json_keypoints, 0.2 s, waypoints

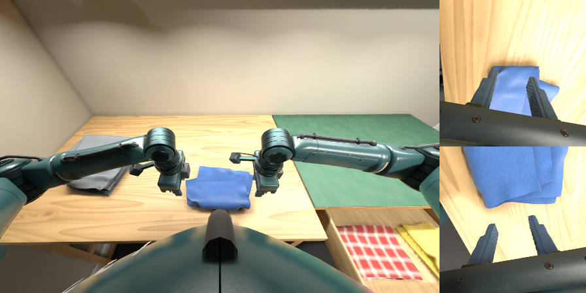R 364 -123 880, 11 0 -99, 99 -1 11, 47. L 367 132 878, 10 1 -99, 99 -1 10, 44. Base. Head 0 45. Camera 110 0 1315, 71 0 -71, 0 -100 0
{"right": {"points": [350.0, -122.7, 999.7, 330.4, -122.4, 876.6, 396.7, -122.9, 884.2]}, "left": {"points": [354.4, 130.9, 997.2, 398.7, 131.6, 881.2, 334.8, 132.1, 874.5]}, "base": [0.0, 0.0, 0.000], "head": [0.001, 0.787]}

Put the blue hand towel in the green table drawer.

{"right": {"points": [387.1, -140.7, 1014.0, 364.3, -140.4, 891.5, 430.9, -140.8, 897.3]}, "left": {"points": [390.0, 144.8, 1013.4, 432.7, 145.6, 896.7, 368.7, 146.1, 891.0]}, "base": [0.5, 0.5, 0.000], "head": [0.015, 0.782]}
